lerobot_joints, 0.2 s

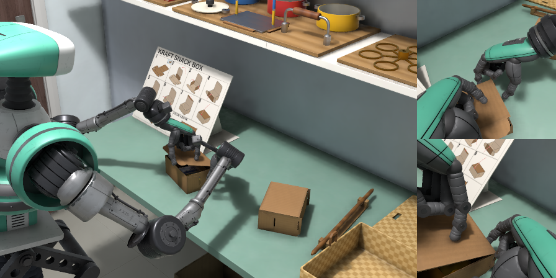R joints 47 27 -32 84 71 -63 -8, 589 -61 56, -12 42 -90, 79 59 17, 35, tips 15 12 124, 15 81 125, 6 43 74, -10 41 66, -21 39 60. L joints 50 19 -42 108 35 -88 58, 511 -26 108, -14 -37 -92, -99 7 12, 42, tips 15 -8 124, 15 -86 125, 7 -43 74, -10 -40 66, -21 -39 59. Torso joints 219. Base. Camera -252 -1244 984, 50 71 -49, 82 -57 0
{"right_j1.pos": 47.2, "right_j2.pos": 26.7, "right_j3.pos": -31.6, "right_j4.pos": 84.1, "right_j5.pos": 71.5, "right_j6.pos": -62.9, "right_j7.pos": -8.2, "right_grip.pos": 37, "right_thumb_x.pos": 14.8, "right_thumb_y.pos": 11.9, "right_thumb_z.pos": 123.9, "right_index_x.pos": 15.4, "right_index_y.pos": 80.9, "right_index_z.pos": 125.1, "right_middle_x.pos": 6.2, "right_middle_y.pos": 43.4, "right_middle_z.pos": 74.3, "right_ring_x.pos": -9.7, "right_ring_y.pos": 40.5, "right_ring_z.pos": 66.0, "right_little_x.pos": -21.4, "right_little_y.pos": 38.9, "right_little_z.pos": 60.0, "left_j1.pos": 50.4, "left_j2.pos": 18.7, "left_j3.pos": -42.5, "left_j4.pos": 108.3, "left_j5.pos": 34.6, "left_j6.pos": -88.1, "left_j7.pos": 57.8, "left_grip.pos": 43, "left_thumb_x.pos": 15.2, "left_thumb_y.pos": -7.8, "left_thumb_z.pos": 124.5, "left_index_x.pos": 15.3, "left_index_y.pos": -85.6, "left_index_z.pos": 125.4, "left_middle_x.pos": 6.5, "left_middle_y.pos": -43.2, "left_middle_z.pos": 74.3, "left_ring_x.pos": -9.9, "left_ring_y.pos": -39.9, "left_ring_z.pos": 66.2, "left_little_x.pos": -21.5, "left_little_y.pos": -39.2, "left_little_z.pos": 59.3, "t1.pos": 218.6, "forward.pos": 0.0, "left.pos": 0.0, "turn_left.pos": 0.0}

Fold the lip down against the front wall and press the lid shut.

{"right_j1.pos": 46.7, "right_j2.pos": 27.2, "right_j3.pos": -31.5, "right_j4.pos": 85.8, "right_j5.pos": 70.5, "right_j6.pos": -62.7, "right_j7.pos": -6.1, "right_grip.pos": 36, "right_thumb_x.pos": 14.9, "right_thumb_y.pos": 11.8, "right_thumb_z.pos": 123.9, "right_index_x.pos": 15.4, "right_index_y.pos": 81.2, "right_index_z.pos": 125.1, "right_middle_x.pos": 5.9, "right_middle_y.pos": 43.4, "right_middle_z.pos": 74.5, "right_ring_x.pos": -9.8, "right_ring_y.pos": 40.5, "right_ring_z.pos": 65.6, "right_little_x.pos": -21.1, "right_little_y.pos": 38.7, "right_little_z.pos": 59.9, "left_j1.pos": 50.1, "left_j2.pos": 19.0, "left_j3.pos": -42.6, "left_j4.pos": 108.4, "left_j5.pos": 34.2, "left_j6.pos": -86.9, "left_j7.pos": 57.1, "left_grip.pos": 43, "left_thumb_x.pos": 15.4, "left_thumb_y.pos": -7.0, "left_thumb_z.pos": 124.5, "left_index_x.pos": 15.3, "left_index_y.pos": -85.5, "left_index_z.pos": 125.4, "left_middle_x.pos": 6.5, "left_middle_y.pos": -43.2, "left_middle_z.pos": 74.4, "left_ring_x.pos": -10.0, "left_ring_y.pos": -40.0, "left_ring_z.pos": 65.4, "left_little_x.pos": -21.2, "left_little_y.pos": -39.2, "left_little_z.pos": 60.1, "t1.pos": 218.6, "forward.pos": -0.1, "left.pos": 0.0, "turn_left.pos": 0.0}
